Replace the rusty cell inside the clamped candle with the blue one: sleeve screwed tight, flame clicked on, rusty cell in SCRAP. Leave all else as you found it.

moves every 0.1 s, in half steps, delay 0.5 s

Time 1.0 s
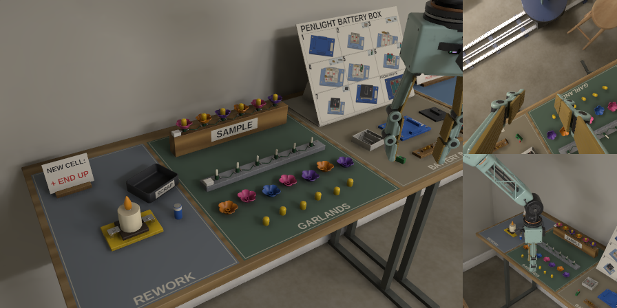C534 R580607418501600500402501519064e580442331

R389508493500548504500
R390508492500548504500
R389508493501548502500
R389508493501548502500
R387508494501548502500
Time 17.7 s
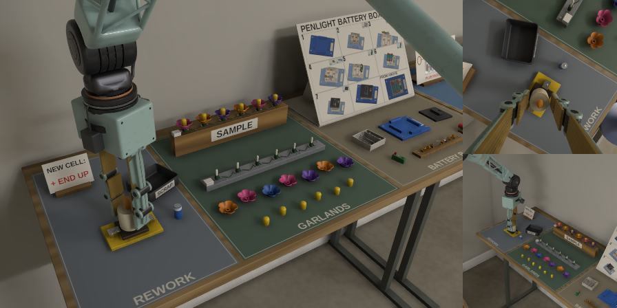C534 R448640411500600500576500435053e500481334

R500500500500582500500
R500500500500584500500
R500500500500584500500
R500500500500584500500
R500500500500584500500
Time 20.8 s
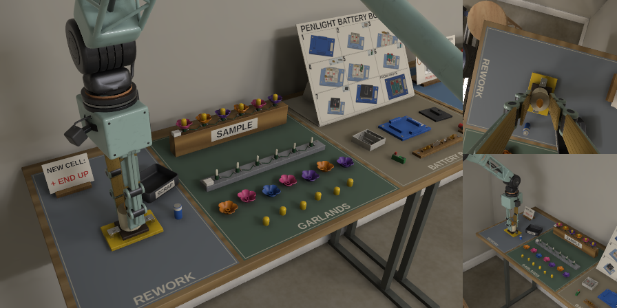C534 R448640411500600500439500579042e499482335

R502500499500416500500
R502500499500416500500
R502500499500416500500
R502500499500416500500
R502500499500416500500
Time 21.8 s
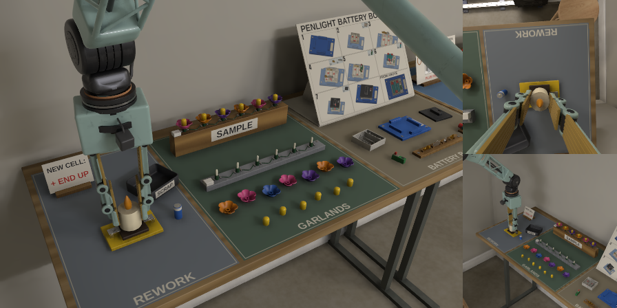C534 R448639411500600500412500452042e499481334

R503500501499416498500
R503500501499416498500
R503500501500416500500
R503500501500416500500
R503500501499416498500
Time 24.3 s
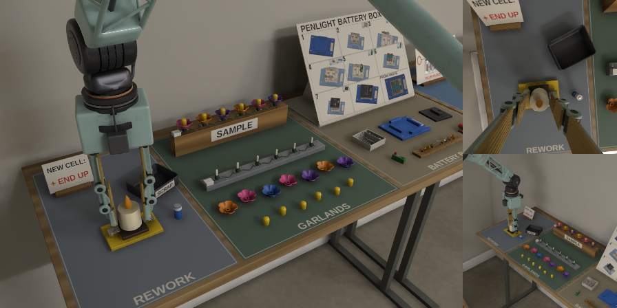C534 R448639411500600500597500523052e500481334

R502500499500584500500
R500500500500584500500
R500502500500584500500
R500500500500584500500
R500498500500584500500
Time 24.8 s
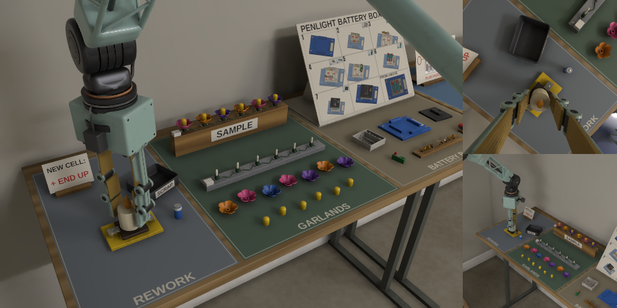C534 R448639412500600500581500441052e500481334

R500500500500584500500
R500500500500584500500
R500500500500584500500
R500500500500584500500
R500500500500584500500
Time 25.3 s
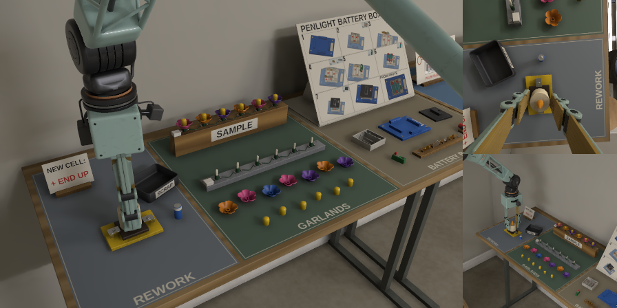C534 R448639411500600500525500403052e500481334

R500500500500582500500
R500500500500582500500
R500500500500584500500
R500500500500584500500
R500500500500584500500
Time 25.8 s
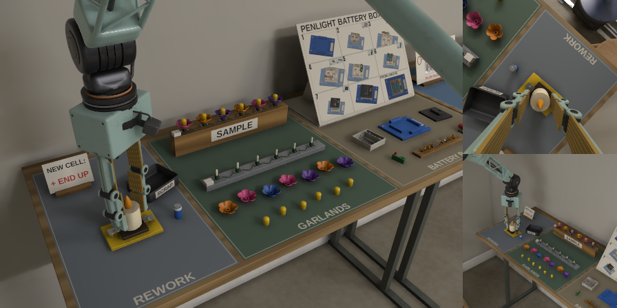C534 R448639411500600500443500418052e500481334

R500500500500584500500
R500500500500584500500
R500500500500584500500
R500500500500584500500
R500500500500584500500
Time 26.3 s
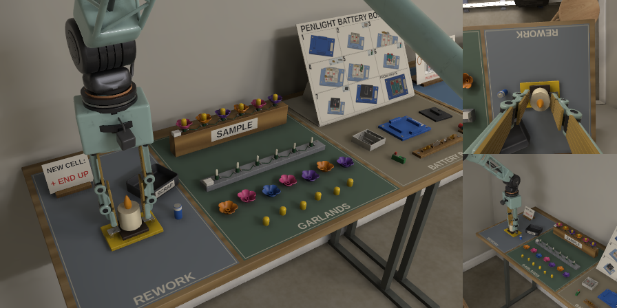C534 R448639411500600500402500481052e500482334

R500500500500582500500
R500500500500556500500
R500500500500522500500
hold
R500500500500500500477
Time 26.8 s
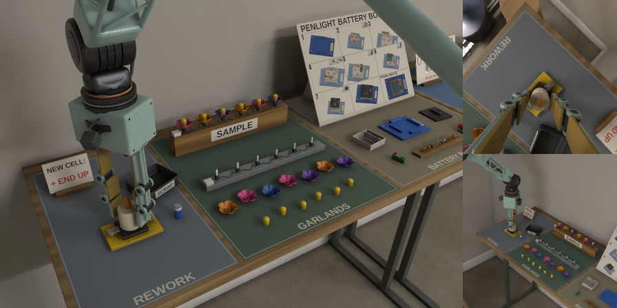C534 R448639411500600500412500548052e500482334

hold
hold
hold
hold
hold
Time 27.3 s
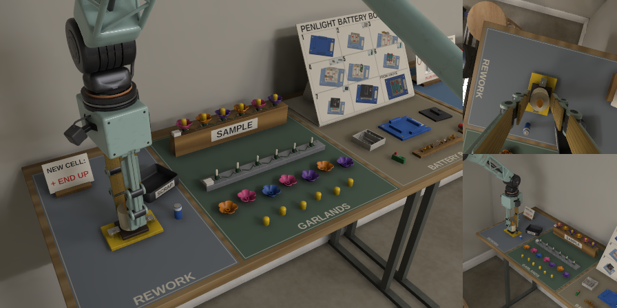C534 R448639411500600500439500579052e500482334

R500500500500464500500
R500500500500430500500
R500500500500416500500
R500500500500416500500
R500500500500416500500
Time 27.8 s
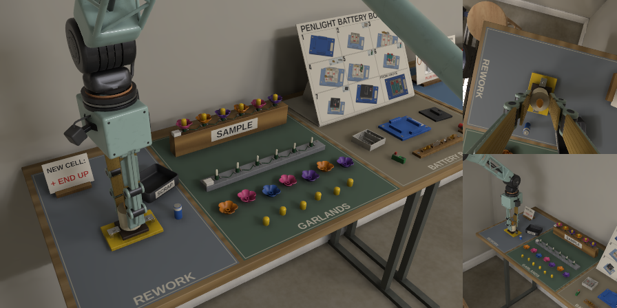C534 R448639411500600500439500579042e500482334

R502500499500416500500
R502500499500416500500
R502500499500416500500
R502500499500416500500
R502500499500416500500
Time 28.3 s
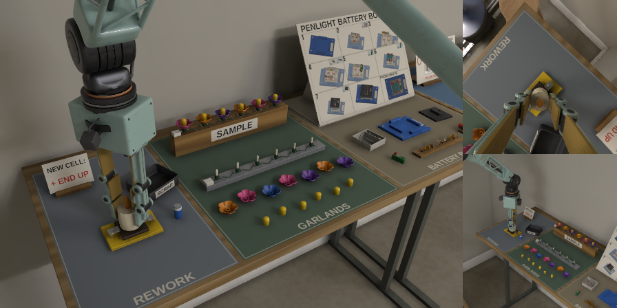C534 R448639412500600500406500535042e499482334

R502500499500416500500
R502500499500416500500
R502500499500416500500
R502500499500416500500
R503500501500416500500
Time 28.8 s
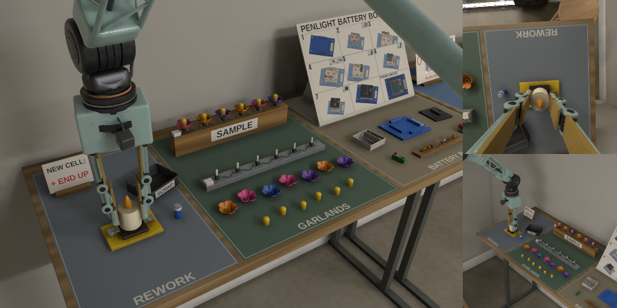C534 R448639411500600500412500453042e499481334

R503500501499418498500
R503500501499418498500
R503500501500416500500
R503500501500416500500
R503500501499416498500
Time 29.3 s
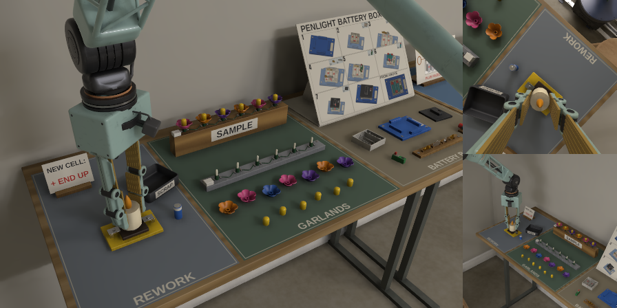C534 R448639411500600501471500404042e500481334

R503500501499416498500
R503500501500416500500
R503500501500416500500
R501498502501416497500
R501498502502416499500
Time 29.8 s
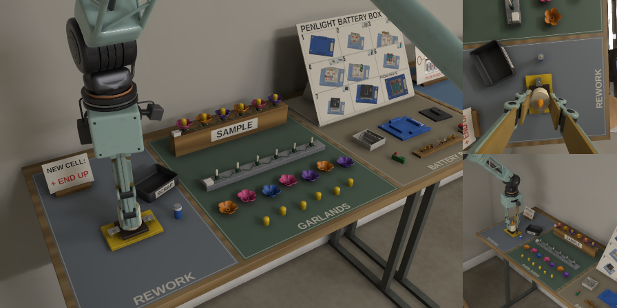C534 R448639411499600500538500408042e500481334

R501498502502416499500
R502496503500416500500
R501494502500416500500
R501494502500432500500
R501494502502464499500
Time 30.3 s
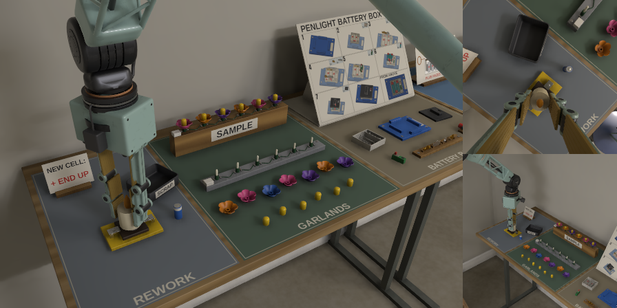C534 R448639411500600500595500468042e500481334

hold
R500502500500500500500
hold
hold
R500482500
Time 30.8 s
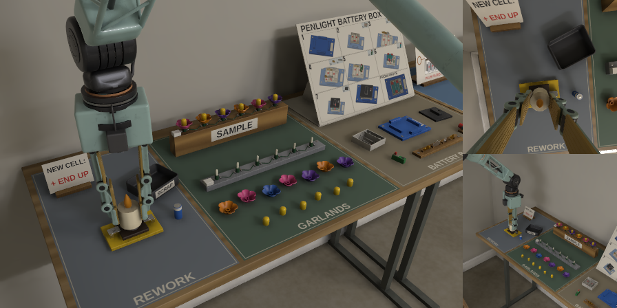C534 R448638411500600500593500536042e500481334

R497462502
R480450509
R460456522
R437474535
R422492541
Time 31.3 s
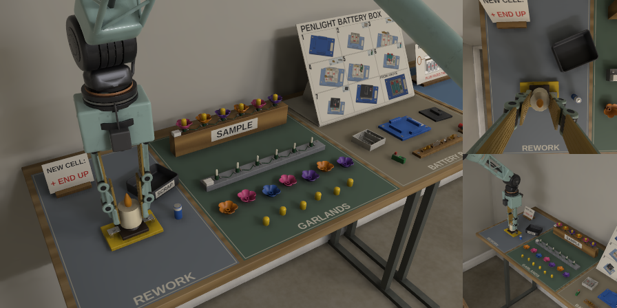C534 R448638411500600500593500537042e500481334

R422526541
R434550534
R460566522
R481568511
R495556503
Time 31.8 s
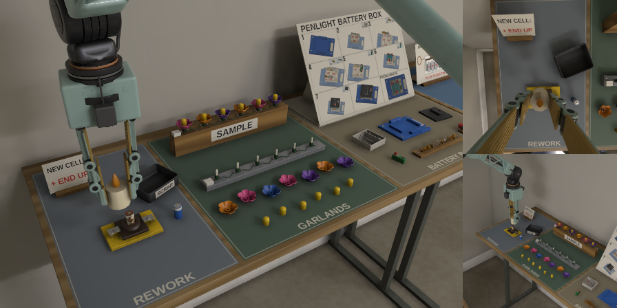C534 R439628417500600499593500537042e496486334

R500538500502500503515
R502520499
R500506500
hold
hold
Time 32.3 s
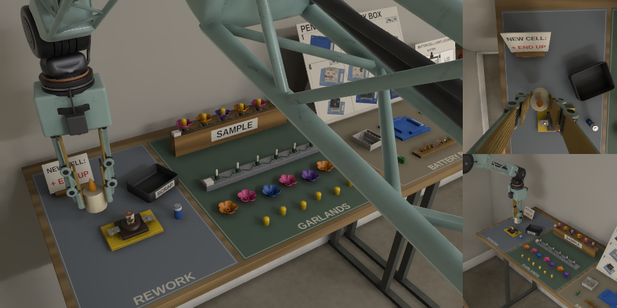C534 R427639423501600499593499537042e489503338

hold
R500468500
R503436498500500500480
R521412488
R542420477
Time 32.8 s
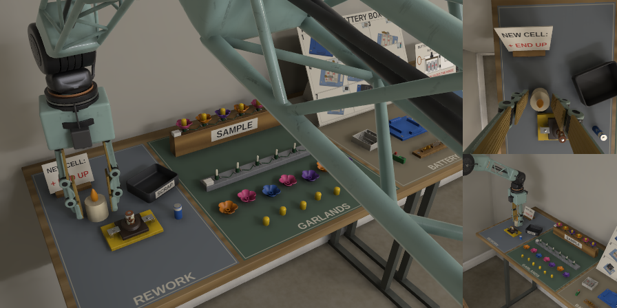C534 R427645423500600500593500537058e489505339

R568448462499500498500
R586482452
R580530455
R559558470
R530566483
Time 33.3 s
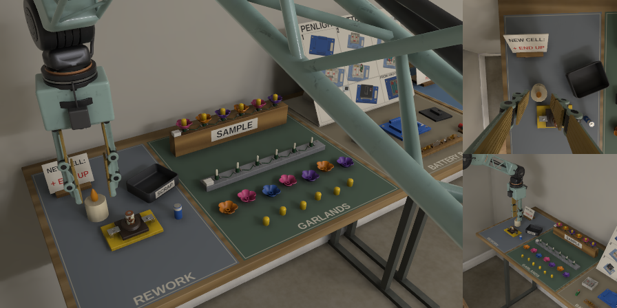C534 R430632421499600501593501537047e491496336

R510556494
R502530499
hold
R500500500
R500498500500500500469
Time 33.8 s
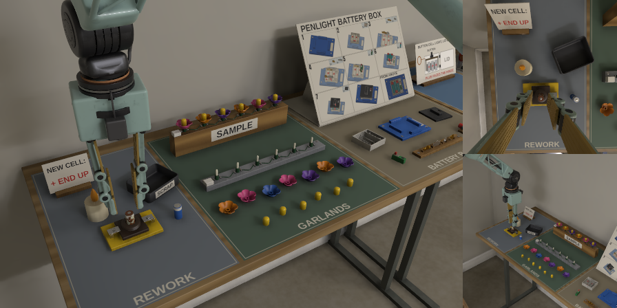C534 R447635412499600501593501537038e501478333

hold
hold
hold
hold
hold
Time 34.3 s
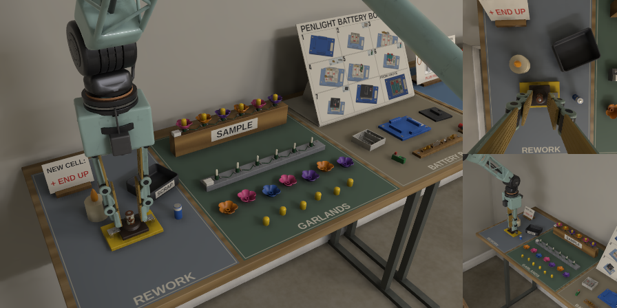C534 R448640411500600500593500537038e499482335

hold
hold
R498484501
R501468506
R504456532500502500500
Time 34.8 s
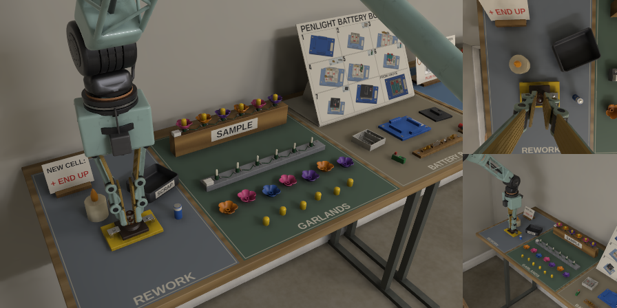C534 R448640411500600500593500537015e500482335

R510464563500504500500
R513480593497506499500
R515494609500508500500
R515504613503508501500
R516508606504506503500
R511516585505506502500
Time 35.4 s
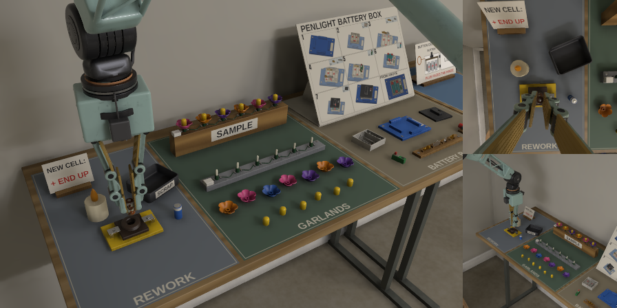C534 R448633416500600501593500536015e501480334

R509524561505506502500
R504520532
hold
hold
R500500500
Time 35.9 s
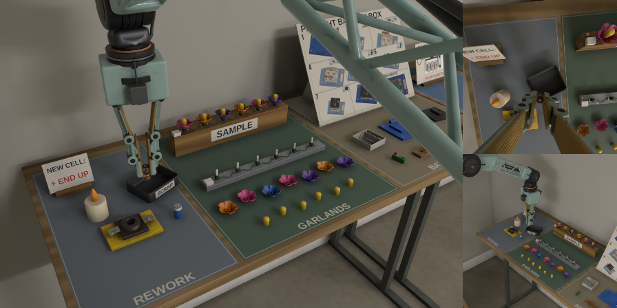C534 R453632442500600498595500530015e505500347

R500506500
R498522501
R498540501
R500544500
R500532500500500500512
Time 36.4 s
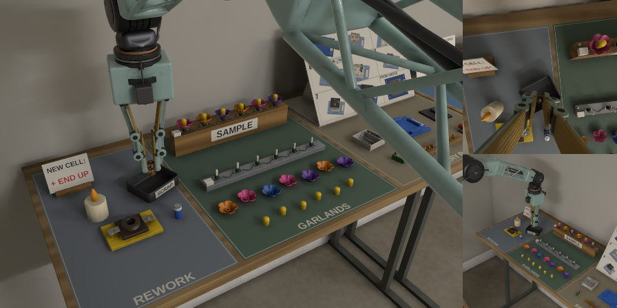C534 R453635448500600501596500528015e506507351

R500514500
hold
hold
hold
hold
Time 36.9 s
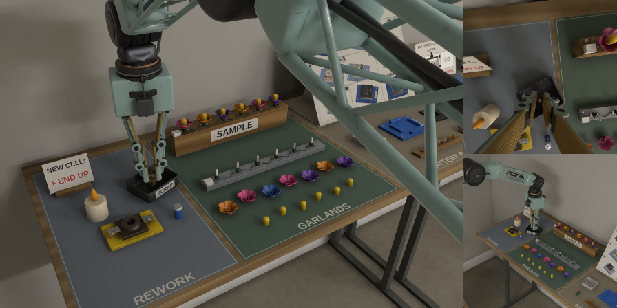C534 R453642448500600500596500528015e505512352

hold
hold
R500474500500500500517
R504452495
R520446470
R538466445
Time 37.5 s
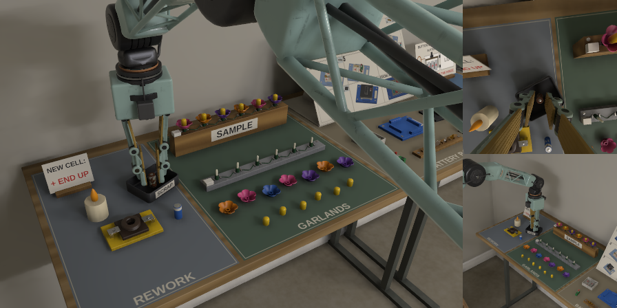C534 R453643448500600500596500528027e505514352

R549482427500502500500
R551490423
R552500425
R549504432
R537512447
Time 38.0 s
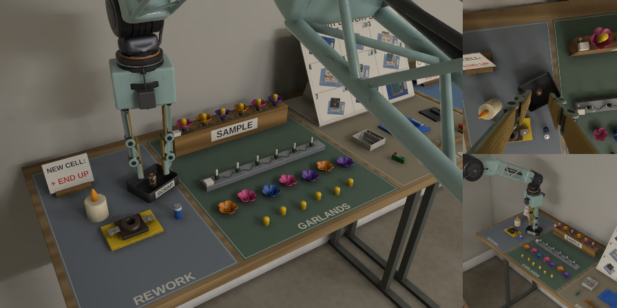C534 R456635444500600500596500528044e507505350

R523516464
R511514482
R503504494496502497500
hold
hold
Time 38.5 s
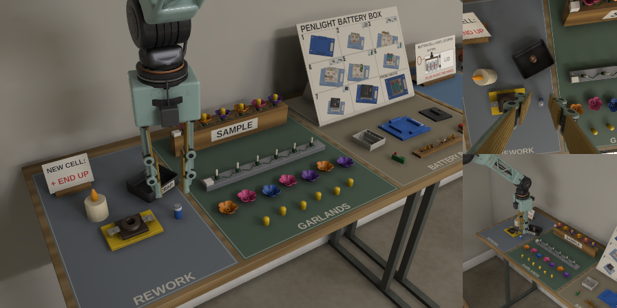C534 R469635424499600502596501527044e514477340

R500518500
R498536501
R498544501
R500536500
R500520500
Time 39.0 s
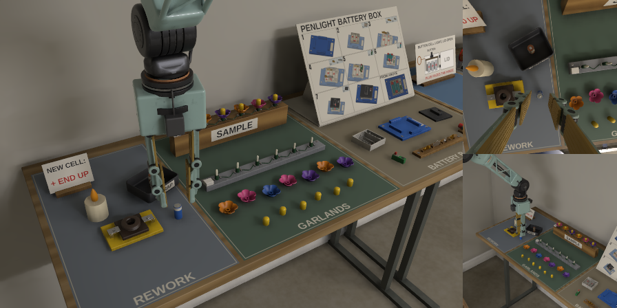C534 R471636422500600501596500526044e514477340

hold
hold
R500498500500500500463
hold
hold
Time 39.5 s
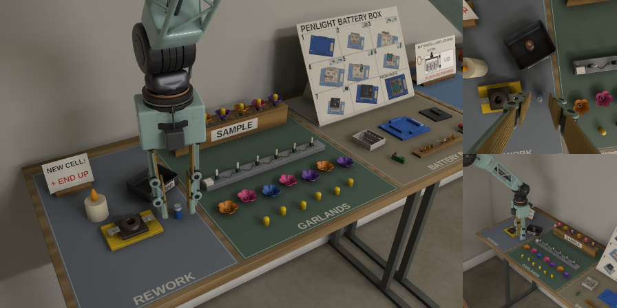C534 R471645422500600500596500526044e512483343

hold
hold
hold
hold
hold
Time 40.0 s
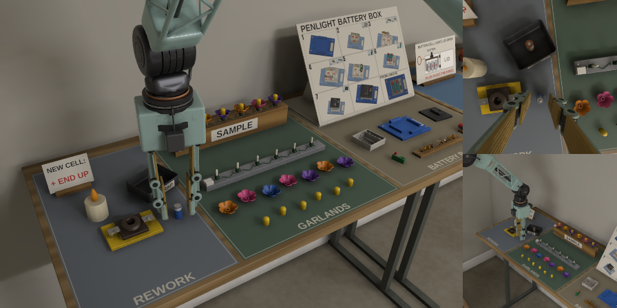C534 R471645422500600500596500526041e512483343

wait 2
R497470499
R488442495
R459436480
R429460467
R411486460
